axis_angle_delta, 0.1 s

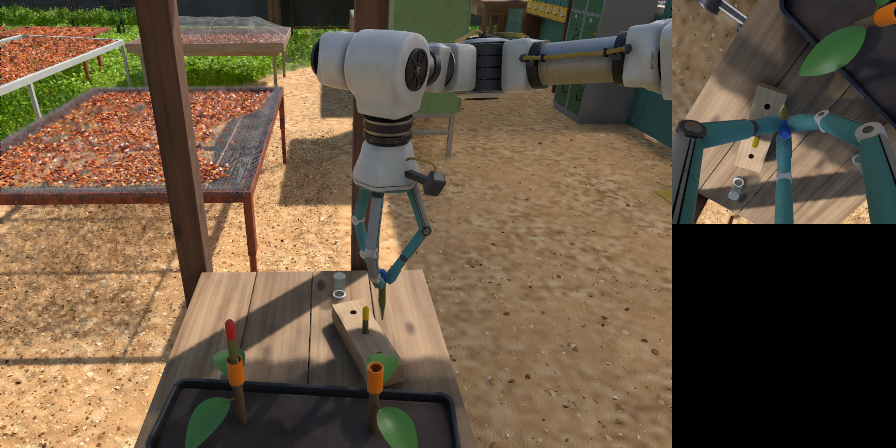R 487 -206 985, -1 1 -100, 100 7 -1, 5, tips 0 -8 198, 8 5 199, -8 4 198. Base. Camera 595 392 1390, -6 -88 -47, -100 7 0

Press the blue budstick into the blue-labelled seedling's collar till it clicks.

position: 1.1 5.8 4.6; rotation: -0.08 0.13 -0.99 5.0; gripper: 2.2; thumb: 0.0 1.8 -0.8; index: -2.6 -1.6 -1.4; middle: 2.5 -1.4 -1.3
base: 0.0 0.0 0.0
